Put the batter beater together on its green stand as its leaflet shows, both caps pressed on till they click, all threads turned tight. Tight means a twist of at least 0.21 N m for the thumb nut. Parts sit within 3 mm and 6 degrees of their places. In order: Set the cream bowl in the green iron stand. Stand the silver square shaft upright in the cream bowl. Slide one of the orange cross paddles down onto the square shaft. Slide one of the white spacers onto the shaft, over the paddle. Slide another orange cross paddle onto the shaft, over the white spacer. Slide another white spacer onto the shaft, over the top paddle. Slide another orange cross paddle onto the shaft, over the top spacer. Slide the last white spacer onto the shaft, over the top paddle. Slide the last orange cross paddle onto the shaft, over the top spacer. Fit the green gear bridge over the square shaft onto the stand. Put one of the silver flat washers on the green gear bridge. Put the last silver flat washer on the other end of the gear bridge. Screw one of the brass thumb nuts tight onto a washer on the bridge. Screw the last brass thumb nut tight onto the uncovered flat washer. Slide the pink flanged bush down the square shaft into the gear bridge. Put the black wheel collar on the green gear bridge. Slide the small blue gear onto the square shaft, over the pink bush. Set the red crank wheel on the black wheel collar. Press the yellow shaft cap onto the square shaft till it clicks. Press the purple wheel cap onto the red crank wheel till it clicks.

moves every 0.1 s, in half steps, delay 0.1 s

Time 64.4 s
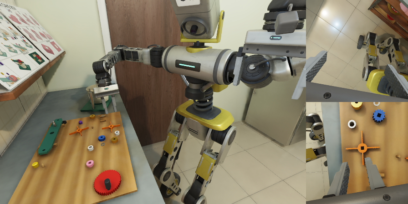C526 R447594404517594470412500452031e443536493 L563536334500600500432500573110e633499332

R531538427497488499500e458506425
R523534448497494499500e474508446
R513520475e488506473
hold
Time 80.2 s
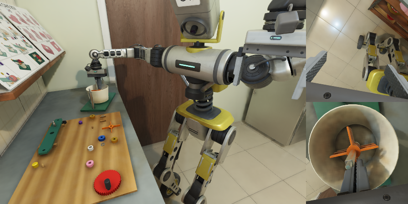C526 R407590483500599486400500502015e473538519 L563536334500600500432500573110e633498332

hold
hold
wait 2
R503476501
R508452503
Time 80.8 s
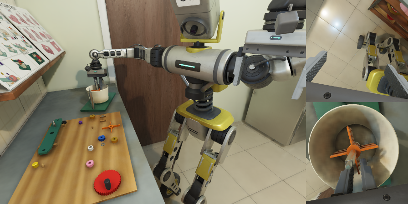C526 R407588484500599486400500502015e474538519 L563536334500600500432500573110e633498332

R524446505500498500500
R541454504497496499500
R552470490497496499500e534512513
R555484467496496500500
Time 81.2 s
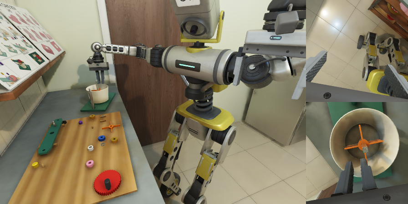C526 R415578483500599485400500500015e479539521 L563536334500600500432500573110e633498332

R548498435496494500500
R540506412495492498516
R529512397495492498500e468500488
R521514390493492499500e454500481
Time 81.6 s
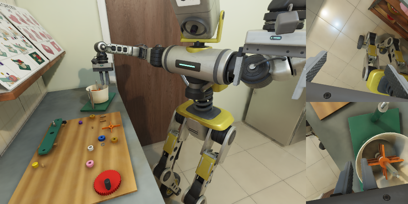C526 R423579466501598481400500494031e478539521 L563536334500600500432500573110e633498332

R514516389493492499500
R511516388493492499500
R509518389494492501500
R508518389494492501500
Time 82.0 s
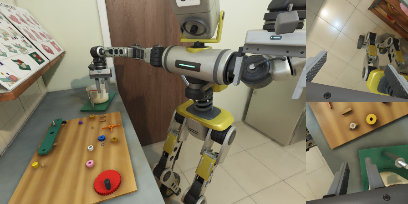C526 R426582442503597477401500489031e464537514 L563536334500600500432500573110e633498332

R508520389493490499500
R508520389493490499500
R508520389493492499500
R506520390493492499500
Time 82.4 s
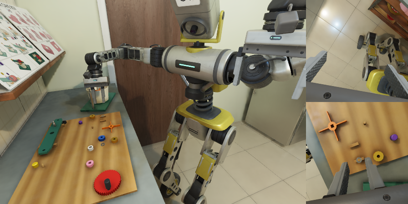C526 R428587418506596473402501482031e449535501 L563536334500600500432500573110e633498332

R506522390494492501500
R508522389494492501500e446494413 Le500500500
R508524389493492499500e452492407
R506524390493492499500e458500407
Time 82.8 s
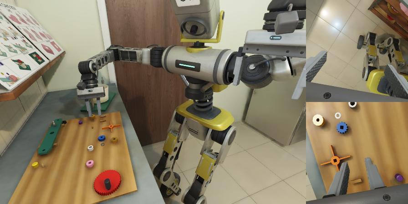C526 R429592394508595469403500476031e437533482 L563536334500600500432500573110e633498332

R507528394493492499500
R507530398493492499500
R507532418
R507530442
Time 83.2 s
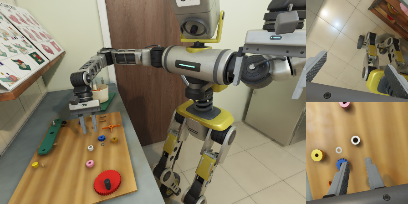C526 R431598373511594466404501471031e431536463 L563536334500600500432500573110e633498332

R505520472498500501500
hold
hold
hold
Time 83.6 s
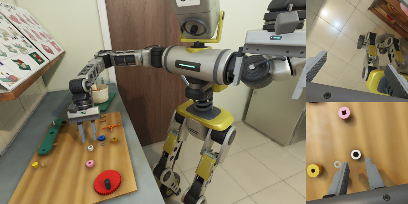C526 R432601370511593466404500471031e431537459 L563536334500600500432500573110e633498332

R502512490
R506526480
R509530476500498500500
R504524481
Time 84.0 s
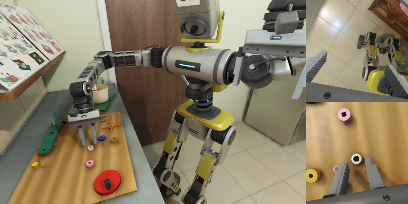C526 R433605366511593466405500470031e430539456 L563536334500600500432500573110e633498332

R502514490
R500504496
hold
hold
R500500500500500500469
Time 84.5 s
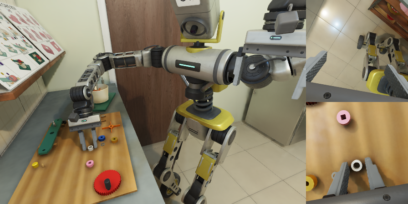C526 R433607365511593466405500470031e430540454 L563536334500600500432500573110e633498332

hold
hold
hold
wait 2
R500480509
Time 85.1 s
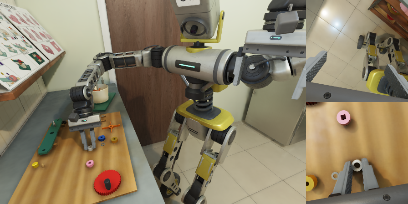C526 R433607365511593466405500470019e430540454 L563536334500600500432500573110e633498332

R496460521
R490452546
R486460572
R482466593
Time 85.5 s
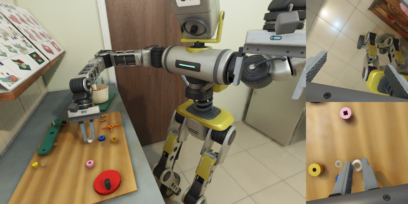C526 R431598374511593466405500470019e431537464 L563536334500600501432500573110e633498332

R480470603
R480470607
R480468607500498500500
R480466607
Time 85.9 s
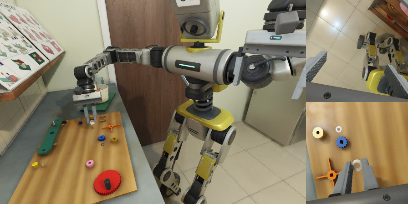C526 R427591397511593465405499469019e439535486 L563536334500600501432500573110e633498332

R480466607
R479464606
R478462604502498499500
R478460604
